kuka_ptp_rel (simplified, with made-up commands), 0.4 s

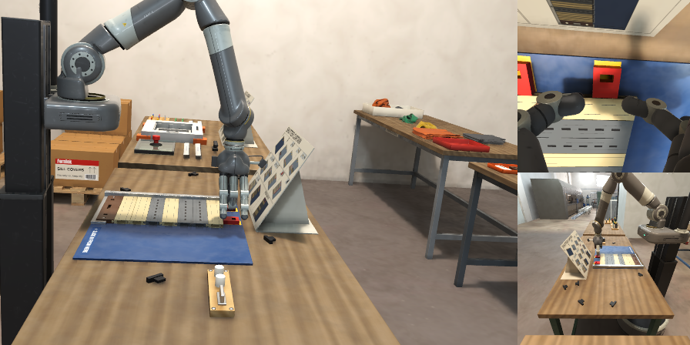R joints -1 46 -20 117 28 24 43, 501 -145 50, 0 -5 -100, -8 -100 5, 43, tips 0 -34 158, 30 114 166, 0 32 160, -30 115 165. Torso joints 907. Base. Camera 202 -1706 541, 23 95 -23, 97 -22 9

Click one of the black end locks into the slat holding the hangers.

PTP_REL {A1 -7.37, A2 -5.24, A3 -0.68, A4 7.11, A5 -1.43, A6 -1.13, A7 1.78}
GRIP(42.9)
SET_index({index_x 0.0, index_y 5.0, index_z -4.5})
SET_ring({ring_x 0.0, ring_y 4.3, ring_z -4.6})
